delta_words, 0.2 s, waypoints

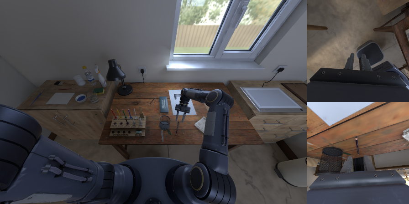R 208 719 412, -21 71 -67, 95 0 -30, 37. L -473 497 -24, 0 100 0, 64 0 77, 23. Base. Head 0 50. Camera 781, 0 77 64, 100 0 0

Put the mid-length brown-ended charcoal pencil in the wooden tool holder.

R left 5 down 14 near 15 tipaway 0 close 7 L right 0 B500500500
